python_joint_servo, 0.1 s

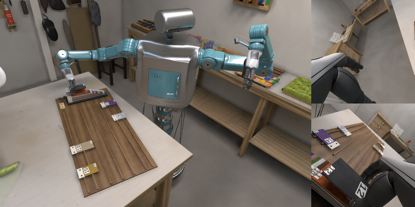R joints -41 47 70 82 98 -96 -84, 169 -621 118, 0 0 -100, 75 67 0, 52, tips 15 13 124, 21 80 125, 5 80 125. L joints -8 87 72 123 100 -108 32, 314 411 450, 0 0 -100, -100 0 0, 96, tips 15 12 123, 21 -106 124, 4 -106 125. Torso joints 320. Base. Camera 1277 176 937, -79 -15 -59, -23 97 5
right.servo_j([-0.708, 0.822, 1.215, 1.439, 1.705, -1.682, -1.471])
right.gripper.move(0.052)
right.move_thumb(0.015, 0.013, 0.124)
right.move_index(0.021, 0.080, 0.125)
right.move_middle(0.005, 0.080, 0.125)
left.servo_j([-0.135, 1.527, 1.250, 2.143, 1.747, -1.880, 0.563])
left.gripper.move(0.096)
left.move_thumb(0.015, 0.012, 0.123)
left.move_index(0.021, -0.106, 0.124)
left.move_middle(0.004, -0.106, 0.125)
torso.move(0.320)
base.move(0.000, 0.000, 0.000)

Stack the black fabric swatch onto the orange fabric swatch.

right.servo_j([-0.685, 0.810, 1.170, 1.413, 1.688, -1.654, -1.506])
right.gripper.move(0.037)
right.move_thumb(0.017, 0.040, 0.118)
right.move_index(0.020, 0.062, 0.122)
right.move_middle(0.004, 0.069, 0.123)
